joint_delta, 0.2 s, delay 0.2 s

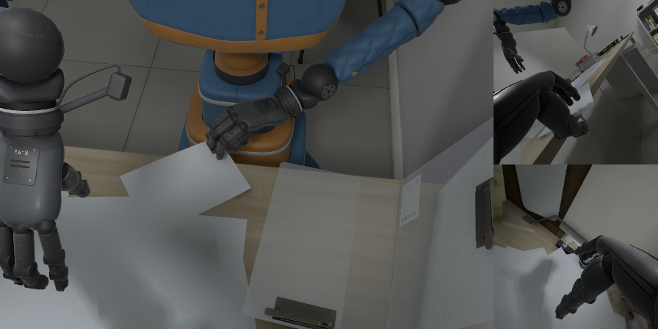R joints 55 20 -45 95 25 -93 44, 591 -125 282, 0 0 -100, 100 0 0, 96, tips 17 -13 122, 29 106 124, 6 107 125, -18 107 121. L joints -13 29 -50 101 -7 5 12, 243 0 10, 35 -49 -80, -46 65 -60, 44, tips 17 -16 123, 26 -76 125, 6 -77 124, -15 -77 121. Torso joints 430. Camera 828 123 813, -56 -8 -83, -13 99 -1

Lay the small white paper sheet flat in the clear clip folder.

R500500500501500500500500 L529448497421496571494501t500500500i500500500m500500500r500500500
